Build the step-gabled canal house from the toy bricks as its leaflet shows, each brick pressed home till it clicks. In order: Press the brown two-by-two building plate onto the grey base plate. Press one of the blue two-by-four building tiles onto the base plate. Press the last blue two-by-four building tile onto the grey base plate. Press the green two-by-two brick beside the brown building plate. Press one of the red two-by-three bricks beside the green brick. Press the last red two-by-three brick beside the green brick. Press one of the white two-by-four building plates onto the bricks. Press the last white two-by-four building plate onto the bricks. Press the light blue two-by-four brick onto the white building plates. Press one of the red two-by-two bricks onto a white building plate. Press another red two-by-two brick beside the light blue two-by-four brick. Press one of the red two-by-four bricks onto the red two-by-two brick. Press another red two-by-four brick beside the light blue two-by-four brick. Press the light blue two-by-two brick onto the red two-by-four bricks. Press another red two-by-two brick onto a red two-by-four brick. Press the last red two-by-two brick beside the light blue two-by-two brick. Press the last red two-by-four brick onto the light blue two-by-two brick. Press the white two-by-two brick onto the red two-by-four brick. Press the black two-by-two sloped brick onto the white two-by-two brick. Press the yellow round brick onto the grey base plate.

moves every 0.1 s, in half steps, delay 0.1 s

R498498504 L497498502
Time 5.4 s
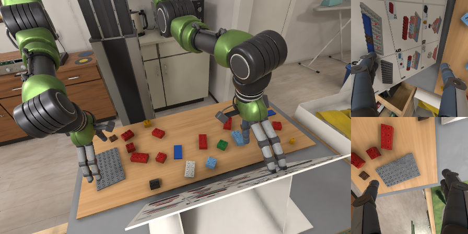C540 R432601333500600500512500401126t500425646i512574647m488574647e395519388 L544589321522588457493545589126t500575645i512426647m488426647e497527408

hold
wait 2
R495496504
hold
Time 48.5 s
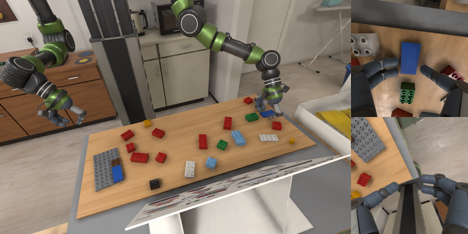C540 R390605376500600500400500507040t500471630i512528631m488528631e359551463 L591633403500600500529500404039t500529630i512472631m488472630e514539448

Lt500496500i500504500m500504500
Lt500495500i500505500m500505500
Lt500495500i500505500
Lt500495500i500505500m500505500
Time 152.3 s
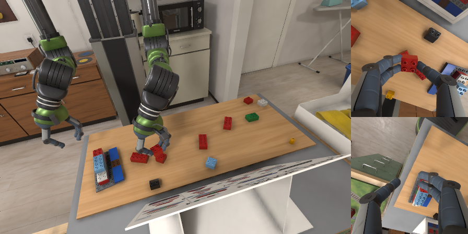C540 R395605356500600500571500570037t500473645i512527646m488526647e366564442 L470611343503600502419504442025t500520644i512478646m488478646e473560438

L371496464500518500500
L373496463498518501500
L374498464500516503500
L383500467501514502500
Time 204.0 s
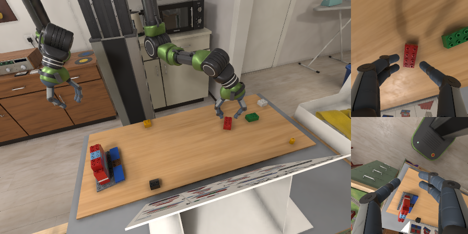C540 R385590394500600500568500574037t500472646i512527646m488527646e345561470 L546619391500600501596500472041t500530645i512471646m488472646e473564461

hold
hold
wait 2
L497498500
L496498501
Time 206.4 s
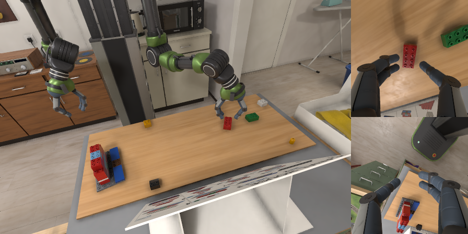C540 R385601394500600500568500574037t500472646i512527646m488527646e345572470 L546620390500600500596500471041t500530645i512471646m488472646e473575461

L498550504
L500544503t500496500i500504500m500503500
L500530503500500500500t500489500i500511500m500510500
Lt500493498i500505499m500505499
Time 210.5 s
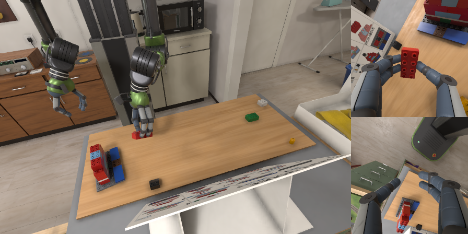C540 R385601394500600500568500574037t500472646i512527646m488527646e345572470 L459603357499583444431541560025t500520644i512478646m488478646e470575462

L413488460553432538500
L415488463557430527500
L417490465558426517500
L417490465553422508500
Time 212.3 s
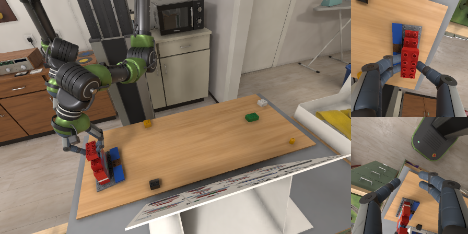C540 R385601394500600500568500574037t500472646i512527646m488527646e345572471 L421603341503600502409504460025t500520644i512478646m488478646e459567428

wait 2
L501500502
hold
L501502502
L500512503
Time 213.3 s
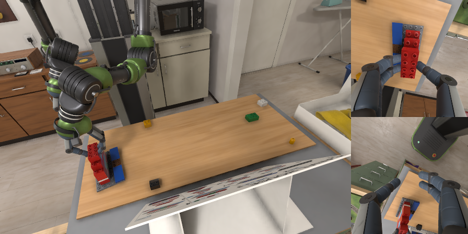C540 R385601394500600500568500574037t500472646i512527646m488527646e345572471 L421606341504600502409505460025t500520644i512478646m488478646e459567428

L507500502
L504500505
L499502506
L498510504
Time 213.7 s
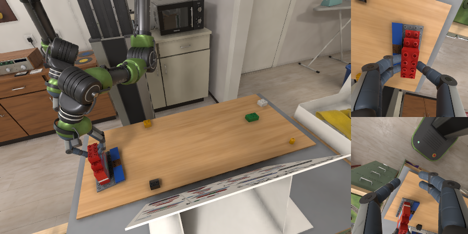C540 R385601394500600500568500574037t500472646i512527646m488527646e345572471 L421606341504600502409505460025t500520644i512478646m488478646e459567428

L500518503
L501526502
L501532502
L500532503t500472487i500523492m500523492
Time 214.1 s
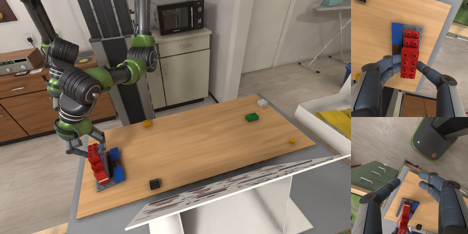C540 R385601394500600500568500574037t500472646i512527646m488527646e345572471 L421607341504600501409504460025t500520644i512478646m488478646e459567428

hold
L502528503
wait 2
L502512503t500486495i500513497m500512497
L502502503t500500501i500501500m500501500
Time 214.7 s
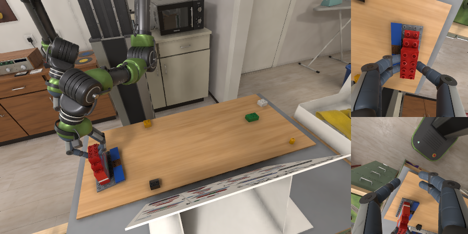C540 R385601395500600500568500574037t500472646i512527646m488527646e345572471 L421607341504600501409504460025t500519643i512477646m488477646e459567428

L502500503t500501500i500499500m500499500
L502496503
L501478504t500501499i500499500m500499500
L505452506t500502500i500498500m500498500
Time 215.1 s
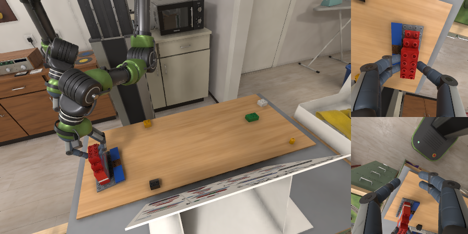C540 R385601394500600500568500574037t500472646i512527646m488527646e345572470 L421607341505600502409505460030t500522644i512476646m488475646e459567428

L522426513498498501500t500503500i500497500m500497500
L548414524498494501500
L576422538500488500500t500504501i500498500m500498500
L597436547500482500500t500504501i500498500m500498500
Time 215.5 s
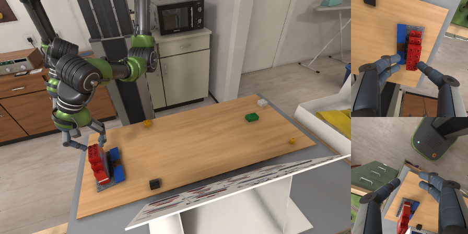C540 R385601394500600500568500574037t500472646i512527646m488527646e345572471 L425596343504600502409504458034t500525644i512473646m488473646e460567428

L612456554500478500500t500504501
L619470556500476500500t500503501
L621482559500476500500
L621490559500474500500
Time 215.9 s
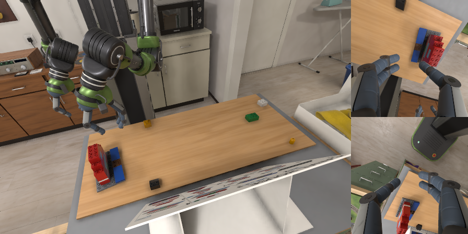C540 R385601394500600500568500574037t500472646i512527646m488527646e345572471 L446587353503600501416503446041t500529645i512471646m488471646e468571438

L621496559500472500500
L623502558500470500500
L623506558499468498500
L623508558499466498500
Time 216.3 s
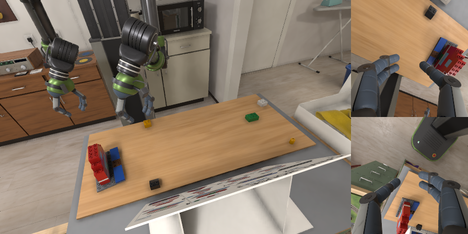C540 R385601394500600500568500574037t500472646i512527646m488527646e345572471 L464586361502600501425502434041t500530645i512471646m488471646e472573447

L621510559500464497500
L621512559502462499500
L621516559500462500500
L620516558499462498500
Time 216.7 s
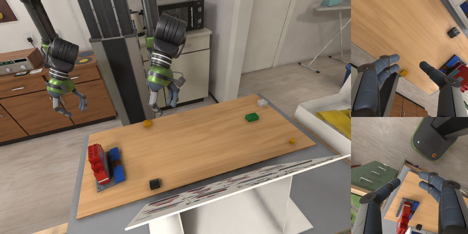C540 R385601394500600500568500574037t500472646i512527646m488527646e345572471 L489588373502600502443502418041t500530645i512471646m488471646e473575458

L620518558499460498500
L620520558499460498500
L620522558499460498500
L620524558500460497500
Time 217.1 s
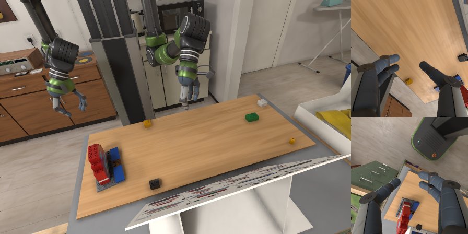C540 R385601394500600500568500574037t500472646i512527646m488527646e345572470 L510591383501600501464501407041t500530645i512471646m488471646e472575462

L620526558500460497500
L620526558502462499500
L622528556500462500500
L622528556499464498500
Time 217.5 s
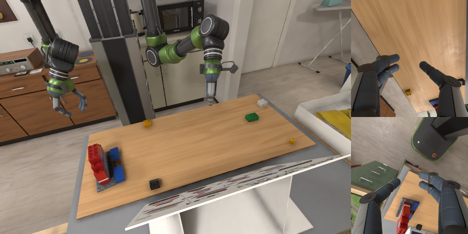C540 R385601394500600500568500574037t500472646i512527646m488527646e345572470 L531596393500600501487501401041t500530645i512471646m488471646e474575461

L622530556499466498500
L619532556500466497500
L619532556502468499500
L619534556502470499500
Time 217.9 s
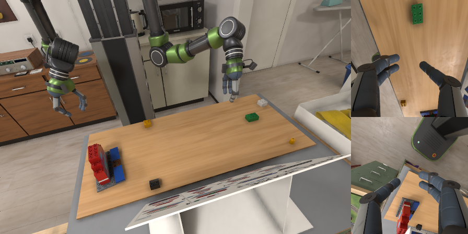C540 R385601394500600500568500574037t500472646i512527646m488527646e345572470 L552601402500600500508500400041t500530645i512471646m488471646e481574459

L619534556500472500500
L616538556499474498500
L616540556499476498500
L612542554500476497500
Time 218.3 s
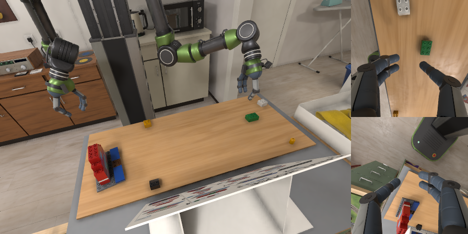C540 R385601394500600500568500574037t500472646i512527646m488527646e345572470 L570607411499600500523500403041t500530645i512471646m488471646e489573458

L604542550502480499500
L591542545502482499500
L568540534500488500500
L545534524499492498500
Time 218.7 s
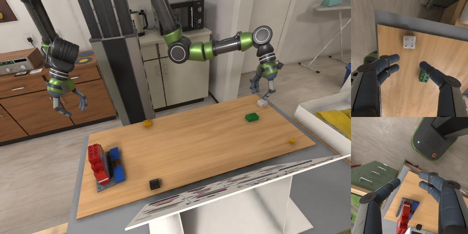C540 R385601394500600500568500574037t500472646i512527646m488527646e345572470 L591616421499600501536501407041t500530645i512471646m488471646e503569457

L522520513
L508508507
hold
hold
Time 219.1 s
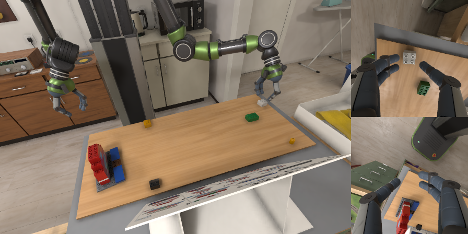C540 R385601394500600500568500574037t500472646i512527646m488527646e345572471 L595620423499600500539500408041t500530645i512471646m488471646e505568457

hold
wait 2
L497496500
L494496499
hold
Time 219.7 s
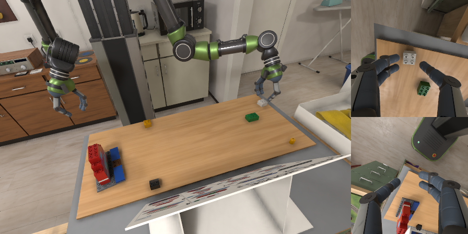C540 R385601394500600500568500574037t500472646i512527646m488527646e345572470 L595620423499600500539500408041t500530645i512471646m488471646e505568457

hold
hold
hold
L498518501
L498536501
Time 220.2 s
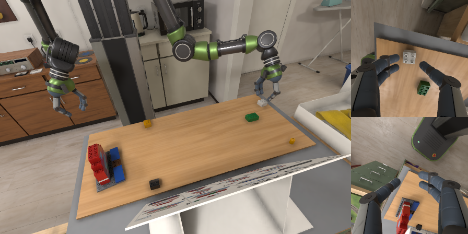C540 R385601394500600500568500574037t500472646i512527646m488527646e345572470 L595620423499600500539500408041t500530645i512471646m488471646e504568457

L497546500
L498540501
L497526502
hold
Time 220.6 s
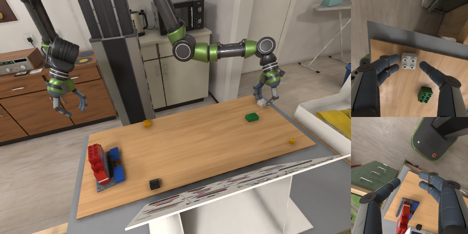C540 R385601394500600500568500574037t500472646i512527646m488527646e345572470 L595627422499600500539500408041t500530645i512471646m488471646e504568457

L497502502
Lt500497500i500503500m500503500
Lt500489500i500511500m500511500
L498498501t500493498i500505499m500505499
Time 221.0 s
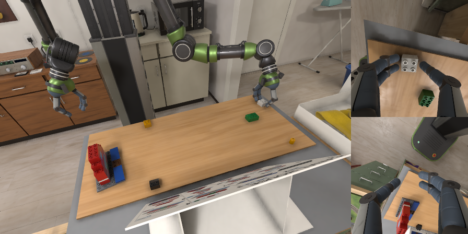C540 R385601394500600500568500574037t500472646i512527646m488527646e345572470 L595628423499600500539500408039t500528645i512473646m488472646e504568457

Lt500499500i500501500m500501500
Lt500496499i500503499m500503499
Lt500484495i500513497m500513497
Lt500473488i500522493m500521493
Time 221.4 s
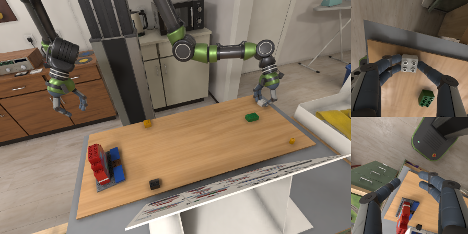C540 R385601394500600500568500574037t500472646i512527646m488527646e345572470 L595629423499600500539500408031t500524645i512476646m488476646e504568457

Lt500471486i500524491m500524491
hold
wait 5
L497496500
L490482497
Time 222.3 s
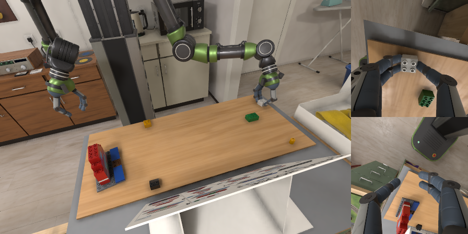C540 R385601394500600500568500574037t500472646i512527646m488527646e345572470 L595629423499600500539500408025t500520644i512478646m488478646e504568457

L478464491500504500500
L453450480500508500500
L426446468500512500500
L402450458500516500500
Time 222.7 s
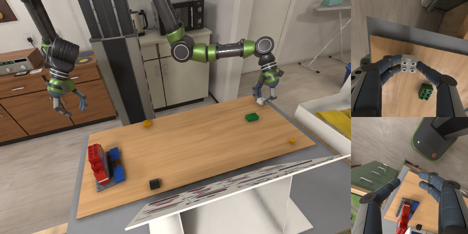C540 R385601394500600500568500574037t500472646i512527646m488527646e345572471 L590623420500600500536500407025t500520644i512478646m488478646e499570457

L387452452500520500500
L379458448500524500500
L378464446500526500500
L377468445500528500500
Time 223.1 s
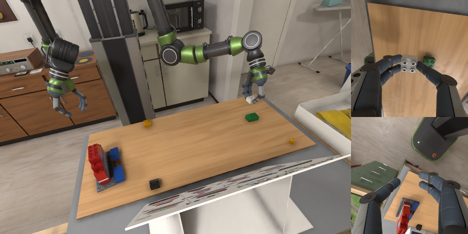C540 R385601394500600500568500574037t500472646i512527646m488527646e345572470 L571615411501600500524500403025t500520644i512478646m488478646e485574459

L377470445500530500500
L377472445500532500500
L377474445501532502500
L377476445501534502500t500474488i500524490
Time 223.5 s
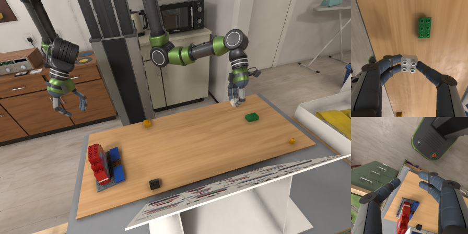C540 R385601394500600500568500574037t500472646i512527646m488527646e345572470 L552610402501600501508501400025t500520644i512478646m488478646e477575461

L375478446501536502500
L375480446498538501500
L377480445498540501500
L375480443498540501500
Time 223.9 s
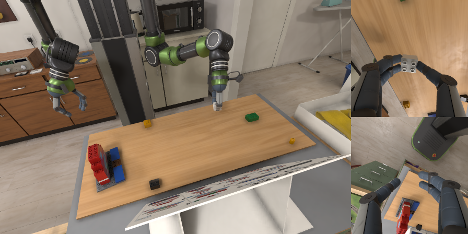C540 R385601394500600500568500574037t500472646i512527646m488527646e345572470 L528606391502600502484502401025t500520644i512478646m488478646e470575465

L375480443501542502500
L374482444501542502500
L375482443501542502500
L375484443500540503500
